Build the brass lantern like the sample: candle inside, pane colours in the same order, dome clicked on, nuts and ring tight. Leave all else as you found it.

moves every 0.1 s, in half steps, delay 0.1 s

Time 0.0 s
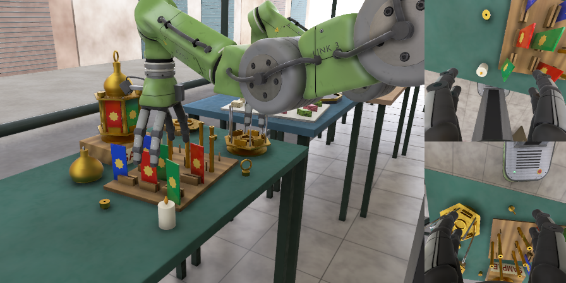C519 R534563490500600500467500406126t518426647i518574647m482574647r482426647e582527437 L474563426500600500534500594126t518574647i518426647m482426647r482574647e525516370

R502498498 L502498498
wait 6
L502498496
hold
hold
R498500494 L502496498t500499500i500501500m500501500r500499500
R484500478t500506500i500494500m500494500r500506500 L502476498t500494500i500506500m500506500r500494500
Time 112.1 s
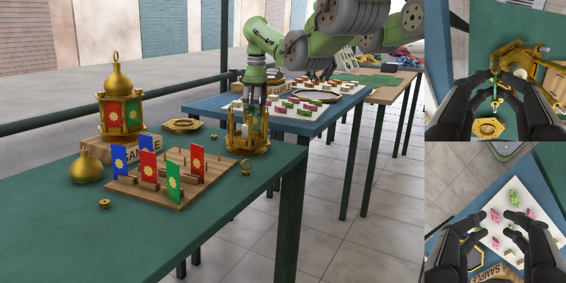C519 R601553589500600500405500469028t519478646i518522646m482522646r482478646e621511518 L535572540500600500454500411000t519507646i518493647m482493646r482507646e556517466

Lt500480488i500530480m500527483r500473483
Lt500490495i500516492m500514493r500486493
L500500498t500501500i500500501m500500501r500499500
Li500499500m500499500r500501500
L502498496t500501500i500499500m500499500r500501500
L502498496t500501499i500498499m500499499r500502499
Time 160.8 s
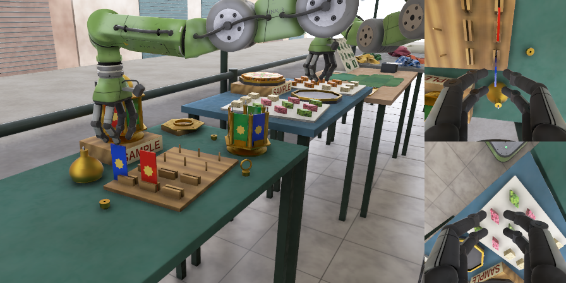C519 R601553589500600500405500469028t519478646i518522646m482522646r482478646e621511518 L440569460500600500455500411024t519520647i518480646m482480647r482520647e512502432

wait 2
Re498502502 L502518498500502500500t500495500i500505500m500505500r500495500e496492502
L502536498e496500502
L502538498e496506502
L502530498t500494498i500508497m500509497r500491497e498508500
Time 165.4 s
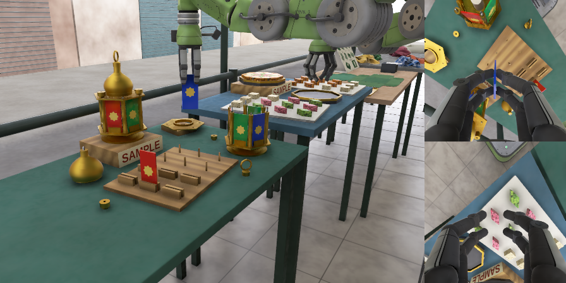C519 R601553589500600500405500469028t519478646i518522646m482522646r482478646e621512518 L485540506500600500519500402000t519506646i518493646m482493646r482507646e535498451

L578492574500466498500
L576492574502468498500
L576494572502470500500
L574494570502472500500
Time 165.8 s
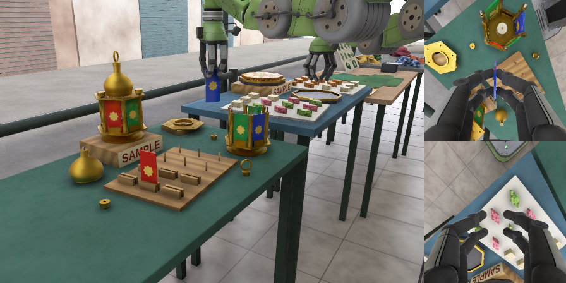C519 R601553589500600500405500469028t519478646i518522646m482522646r482478646e621512518 L502539523500600499542499409000t519506646i518493646m482493646r482507646e541497460

L566496562502482500500
L556500552
L544510538
L530520526
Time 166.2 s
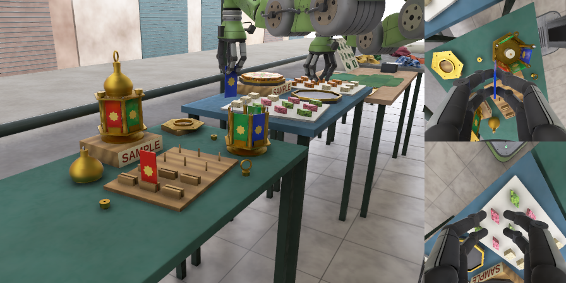C519 R601553589500600500405500469028t519478646i518522646m482522646r482478646e621512518 L516538537499600500554500416000t519506646i518493646m482493646r482507646e546497469

L514524510
L504522500
L500516496
L500510496
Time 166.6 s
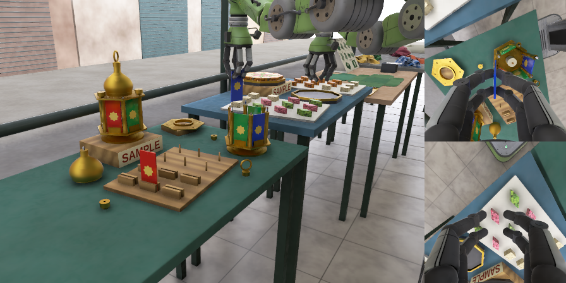C519 R601553589500600500405500469028t519478646i518522646m482522646r482478646e621512518 L520543541500600500554500416000t519506646i518493646m482493646r482507646e548499471

hold
hold
hold
hold
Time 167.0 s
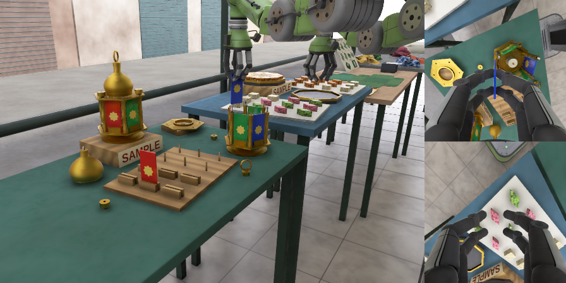C519 R601553589500600500405500469028t519478646i518522646m482522646r482478646e621512518 L520545541500600500554500416000t519506646i518493646m482493646r482507646e548500471

hold
hold
L500498494
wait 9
L500510498
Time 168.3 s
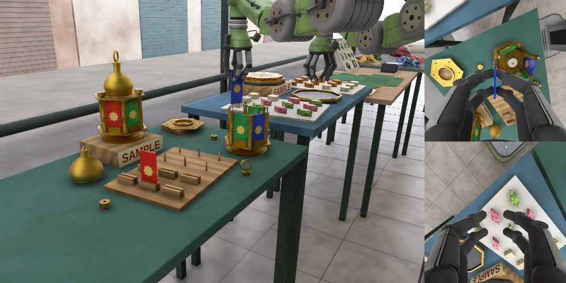C519 R601553589500600500405500469028t519478646i518522646m482522646r482478646e621512518 L520545541500600500554500416000t519506646i518493646m482493646r482507646e548500471

L502526498500502500500
L504540494
L506548488
L506554486
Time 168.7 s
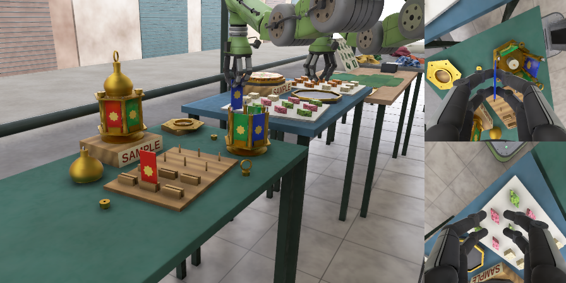C519 R601553589500600500405500469028t519478646i518522646m482522646r482478646e621512518 L520551541500600500553500415000t519506646i518493646m482493646r482507646e548503470

L506554488
L504548492
L502540496
L500526498
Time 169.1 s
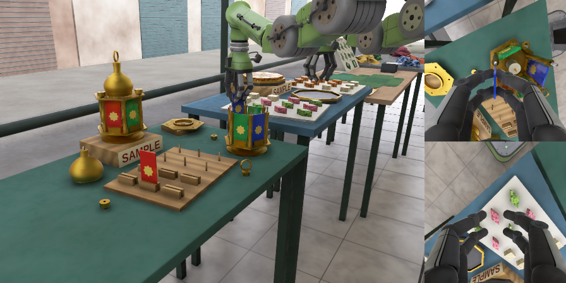C519 R601553589500600500405500469028t519478646i518522646m482522646r482478646e621512518 L521563539500600500553500415000t519506646i518493646m482493646r482507646e549509468

L500516498
hold
L500500496
hold
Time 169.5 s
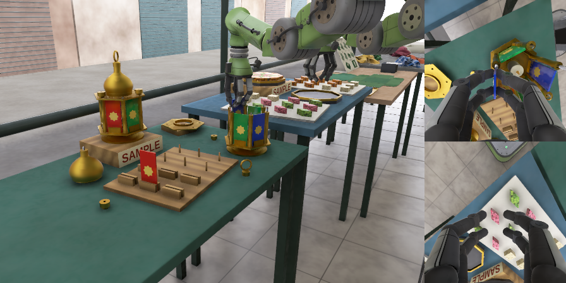C519 R601553589500600500405500469028t519478646i518522646m482522646r482478646e621512518 L521566539500600500553500415000t519506646i518493646m482493646r482507646e549510467

hold
hold
L502500498
L502502498
L502504496
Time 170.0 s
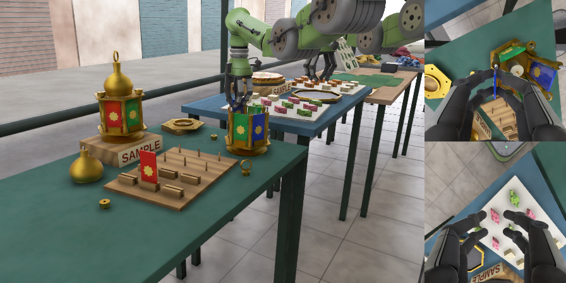C519 R601553589500600500405500469028t519478646i518522646m482522646r482478646e621512518 L521566539500600500553500415000t519506646i518493646m482493646r482507646e549510467

L500508496
L500510496
L500510496
L500508498
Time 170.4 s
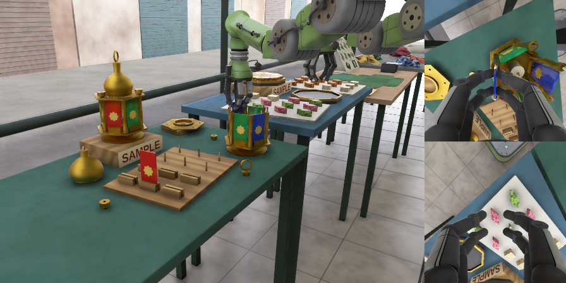C519 R601553589500600500405500469028t519478646i518522646m482522646r482478646e621512518 L521568539500600500553500415000t519506646i518493646m482493646r482507646e550511467

L500510498
L502510496
L502510496
L502508498
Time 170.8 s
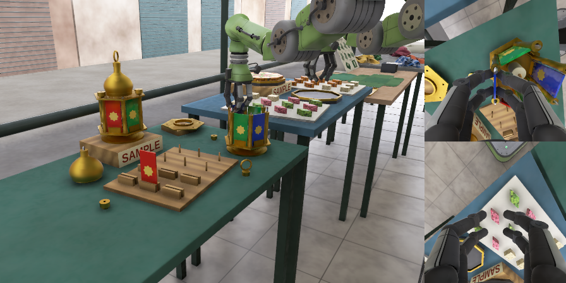C519 R601553589500600500405500469028t519478646i518522646m482522646r482478646e621512518 L521571539500600500553500415000t519506646i518493646m482493646r482506646e550511467

L500506498
hold
L500500496
hold
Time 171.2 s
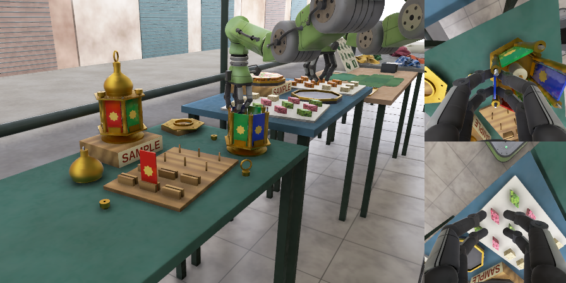C519 R601553589500600500405500469028t519478646i518522646m482522646r482478646e621512518 L521572539500600500553500415000t519506646i518493646m482493646r482506646e550512467

hold
L500500496t500489494i500518491m500517491r500483491
Lt500499499i500502499m500502499r500498499
Lt500501500i500499500m500499500r500501500
Lt500501500i500498500m500499500r500501500
L502496498t500501500i500498500m500499500r500501500
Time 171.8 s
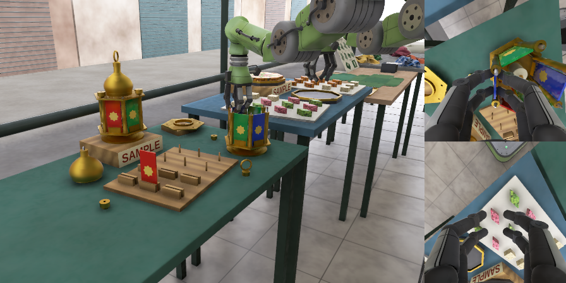C519 R601553589500600500405500469028t519478646i518522646m482522646r482478646e621512518 L521572539500600500553500415001t519508646i518491646m482491647r482509647e550512467

Lt500502500i500498500m500498500r500502500
L500494496t500508500i500492500m500492500r500508500
L500488496t500510500i500491500m500490500r500511500
L500468496t500509500r500509500
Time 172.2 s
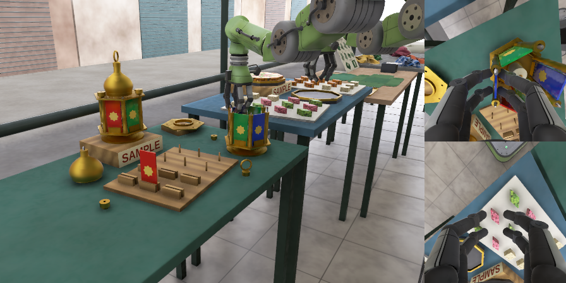C519 R601553589500600500405500469028t519478646i518522646m482522646r482478646e621512518 L521572539500600500553500415011t519513646i518486646m482487647r482513647e550512467

L500448496
L494430488500502500500i500498500
L486424474500504500500
L466448446500514500500
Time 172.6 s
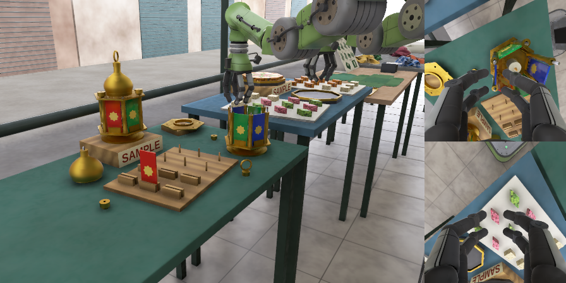C519 R601553589500600500405500469028t519478646i518522646m482522646r482478646e621512518 L520560538499600501552501415023t519520646i518481647m482480647r482520647e549510467

L448480418498526500500
L438500404498532498500
L436504404498532500500
L438506404498532500500
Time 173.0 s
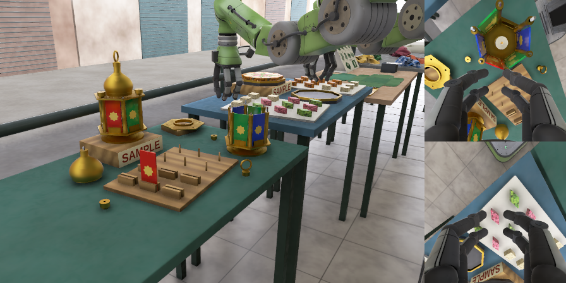C519 R601553589500600500405500469028t519478646i518522646m482522646r482478646e621512518 L509556522500600501536501407023t519520646i518480647m482480647r482520647e547512457

L438506404498532500500
L438506406500532500500
L438508406500532500500
L438508404498530500500
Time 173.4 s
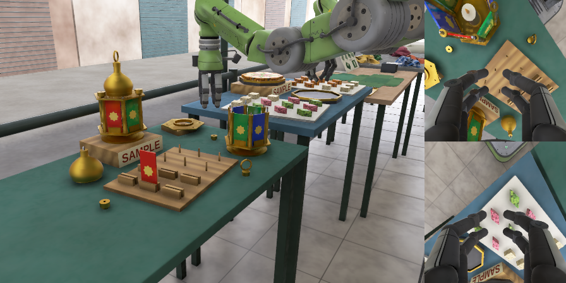C519 R601553589500600500405500469028t519478646i518522646m482522646r482478646e621512518 L496557502500600501513501401024t519520646i518480647m482480647r482520647e544515445

L438506404498530500500
L440506406498532502500
L440506406500532502500
L440506408500530500500
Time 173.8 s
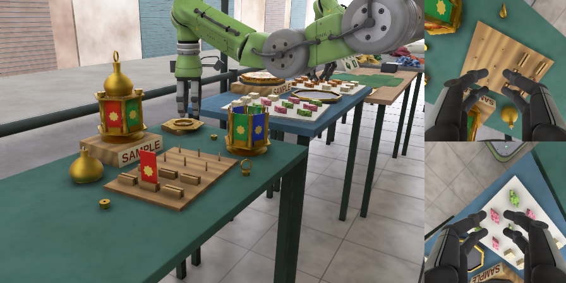C519 R601553589500600500405500469028t519478646i518522646m482522646r482478646e621512518 L483559482500600501490501400024t519520646i518480647m482480647r482520647e541515436

L438506408498530500500
L442506410498530502500
L444504412500530502500
L450506420500528502500
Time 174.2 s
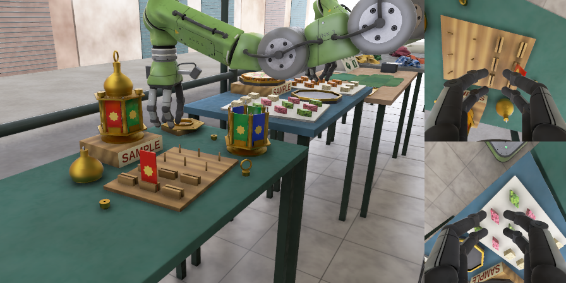C519 R601553589500600500405500469028t519478646i518522646m482522646r482478646e621512518 L470560463500600501468501405024t519520646i518480647m482480647r482520647e537514429

L456508432498522502500
L468520450498512500500
L478530466
L490532480
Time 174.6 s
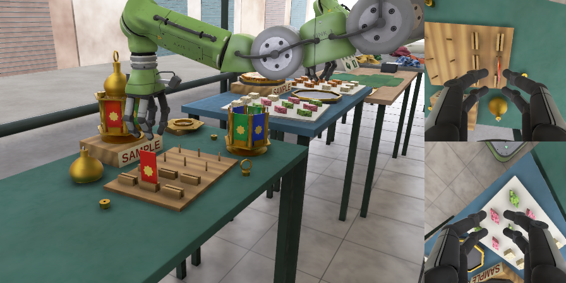C519 R601552589500600500405500469028t519478646i518522646m482522646r482478646e621512518 L462564450501600500456501410024t519520646i518480647m482480647r482520647e533514424

L496524492500500502500
L500516496
L502510498
hold
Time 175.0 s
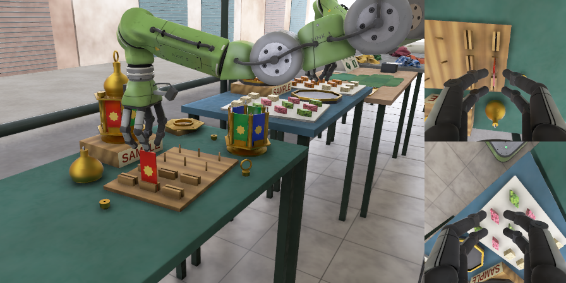C519 R601553589500600500405500469028t519478646i518522646m482522646r482478646e621512518 L460568449500600500456500410024t519520646i518480647m482480647r482520647e533516423

hold
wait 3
L504500500
hold
hold
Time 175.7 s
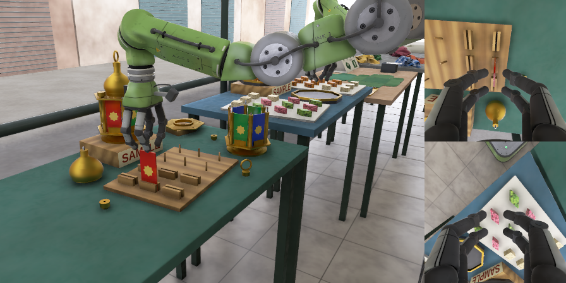C519 R601553589500600500405500469028t519478646i518522646m482522646r482478646e621512518 L461569449500600500456500410024t519520646i518480647m482480647r482520647e533516423

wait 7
L502516500500502500500t500495500i500505500m500505500r500495500
L502534500
L502538500t500499500i500501500m500502500r500498500
L502528500t500494498i500510497m500511497r500490497
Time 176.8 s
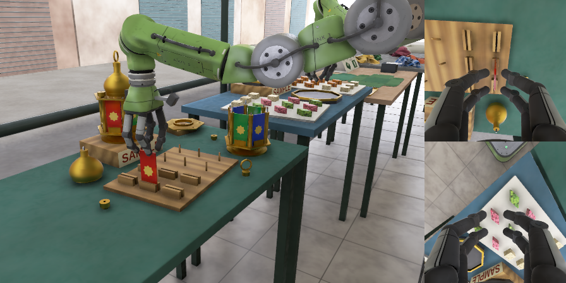C519 R601553589500600500405500469028t519478646i518522646m482522646r482478646e621512518 L461573449500600500455500411017t519516646i518483647m482483647r482517647e533518423

L502518500t500499500i500501500m500501500r500499500
L500510498
L502506498
hold
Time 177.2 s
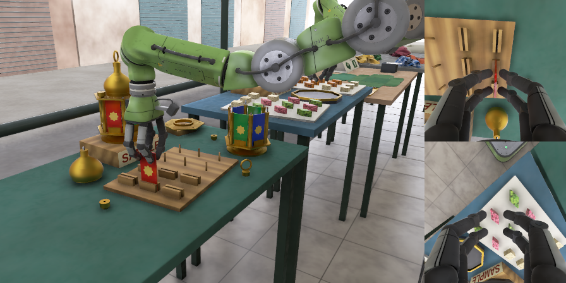C519 R601553589500600500405500469028t519478646i518522646m482522646r482478646e621512518 L461577449500600500455500411011t519514646i518487646m482487646r482513646e533519423

hold
L500498498
Lt500498500i500502500m500503500r500497500
Lt500496500i500505500m500505500r500495500
Lt500496500m500505500r500495500
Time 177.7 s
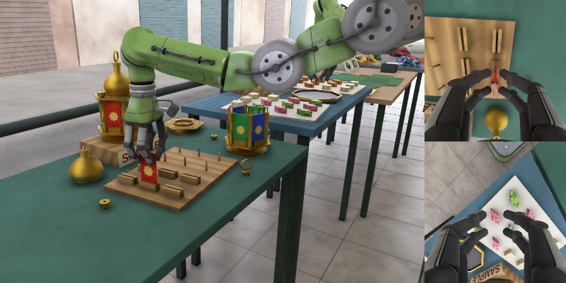C519 R601553589500600500405500469028t519478646i518522646m482522646r482478646e621512518 L461578449500600500455500411012t519514646i518486646m482487647r482514647e533520423

Lt500496500i500505500m500505500r500495500
Lt500496500i500505500m500505500r500495500
Lt500496500i500505500m500506500r500495500
Lt500498500i500502500m500501499r500499499
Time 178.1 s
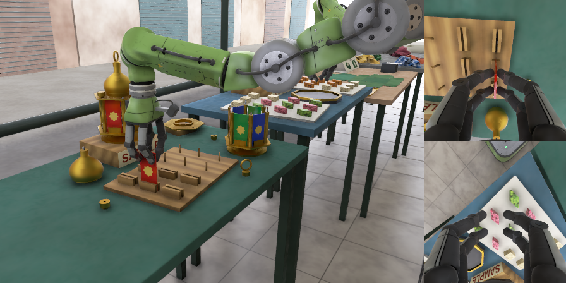C519 R601553589500600500405500469028t519478646i518522646m482522646r482478646e621512518 L461578449500600500455500411001t519509647i518491647m482492648r482509647e533520423

Lt500493496i500512494m500513493r500487493
Lt500485491i500523487m500524486r500476486
Lt500479487i500531480m500532480r500468480
Li500529481m500531481r500469481
Lt500480489
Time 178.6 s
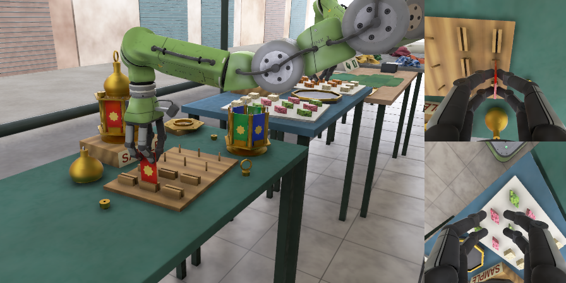C519 R601553589500600500405500469028t519478646i518522646m482522646r482478646e621512518 L461578449500600500455500411000t519507645i518493646m482493646r482507646e533520423

Li500529482
L502496498
L502478498
L502456498
L502432498
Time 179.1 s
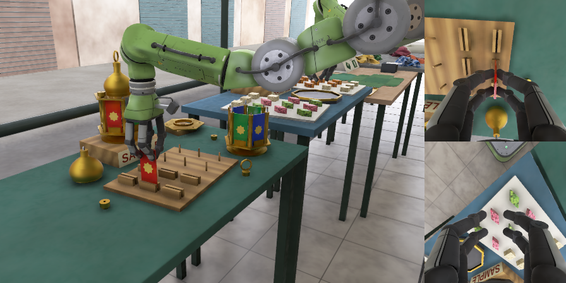C519 R601553589500600500405500469028t519478646i518522646m482522646r482478646e621512518 L461575449500600500455500411000t519507645i518493646m482493646r482507646e533519423

L502416498
L502402500
L506396504500502500500
L526410522500510500500
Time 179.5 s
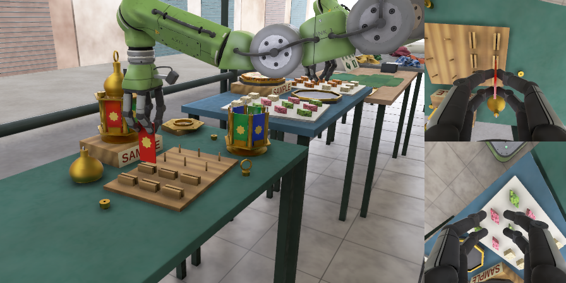C519 R601553589500600500405500469028t519478646i518522646m482522646r482478646e621512518 L461557449500600500455500411000t519507645i518493646m482493646r482507646e532513423

L550432544500520498500
L568458560498528498500
L578478570498532500500
L584488574500532500500
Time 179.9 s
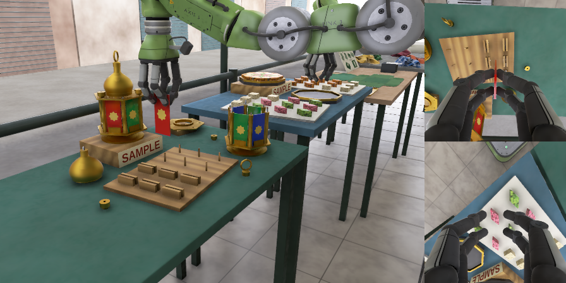C519 R601552589501600500405500469028t519478646i518522646m482522646r482478646e621512518 L472544459499600500442499419000t519507645i518493646m482493646r482507646e537505426

L584488574500532498500
Re500502502 L582488574500534498500e538480516
L582490574502534498500
L582490572502534498500
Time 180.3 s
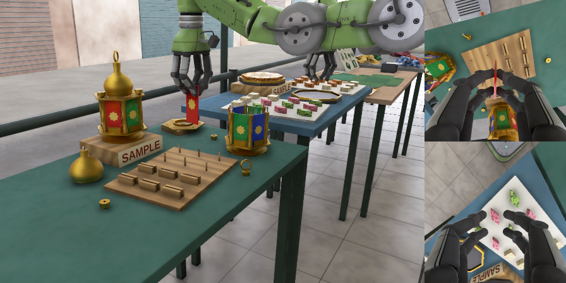C519 R601552589500600500405500469028t519478646i518522646m482522646r482478646e621512518 L489542476499600499424499435000t519507645i518493646m482493646r482507646e546503430

L582490572500534498500
L582490572500532498500
L582490572502532500500
L582490572502532500500
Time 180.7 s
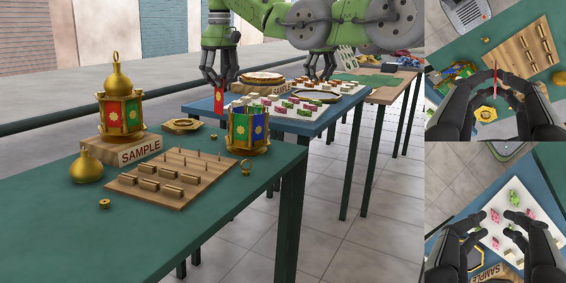C519 R601553589500600500405500469028t519478646i518522646m482522646r482478646e621512518 L506540492499600499410499456000t519507645i518493646m482493646r482507646e552501434

L582492572502534498500
L582492572502534498500
L582496572500532498500
L578496572500530500500
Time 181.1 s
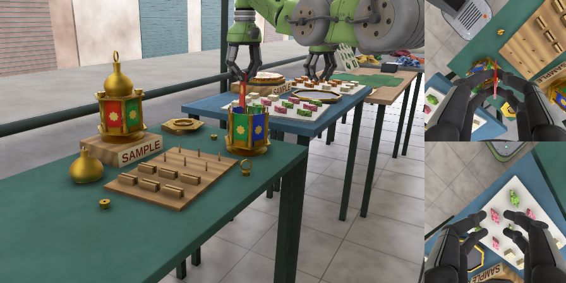C519 R601553589500600500405500469028t519478646i518522646m482522646r482478646e621512518 L524538508499600499402499479000t519507645i518493646m482493646r482507646e556500441

L576498568502528500500
L570498560502518498500
L560500552
L544510538
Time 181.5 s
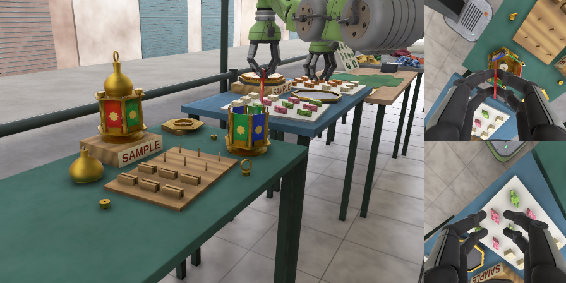C519 R601553589500600500405500469028t519478646i518522646m482522646r482478646e621512518 L539538523500600499400500495000t519507645i518493646m482493646r482507646e560499451

L530520526502500500500
L516524512
L506522500
L500516496
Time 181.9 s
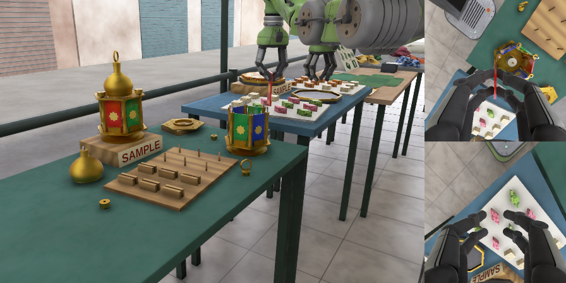C519 R601553589500600500405500469028t519478646i518522646m482522646r482478646e621512518 L545543528500600499400500496000t519507645i518493646m482493646r482507646e562501456

L500510496
hold
hold
hold
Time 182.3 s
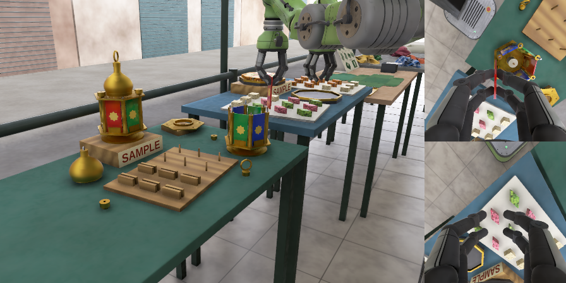C519 R601553589500600500405500469028t519478646i518522646m482522646r482478646e621512518 L545545528500600499400500496000t519507645i518493646m482493646r482507646e562503456

hold
hold
L498498494
hold
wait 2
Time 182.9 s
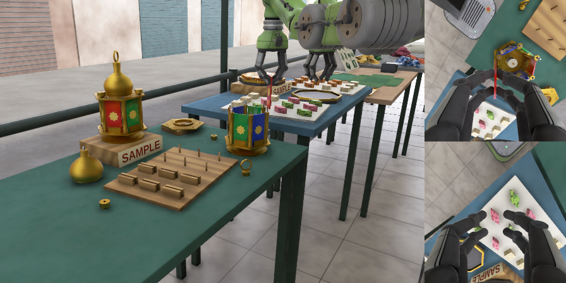C519 R601553589500600500405500469028t519478646i518522646m482522646r482478646e621512518 L545545528500600500400500496000t519507645i518493646m482493646r482507646e562503455

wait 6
L500510500
L498524500
L494540500502498500500
L488550498
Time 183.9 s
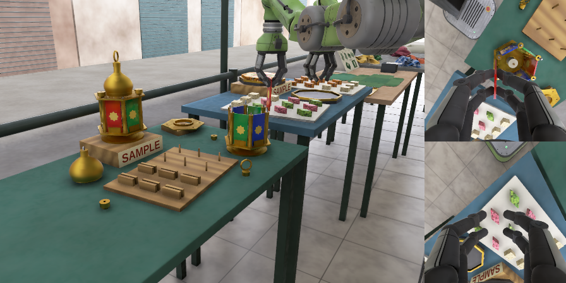C519 R601553589500600500405500469028t519478646i518522646m482522646r482478646e621512518 L545547528500600499400500496000t519507645i518493646m482493646r482507646e562505455

L488556496
L492554496500500500500
L496548496
L500538496
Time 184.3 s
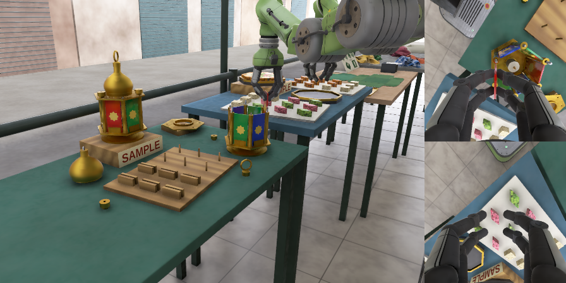C519 R601553589500600500405500469028t519478646i518522646m482522646r482478646e621512518 L542559528500600500400500495000t519507645i518493646m482493646r482507646e561511455

L502526496
L502516498
L500508498
hold
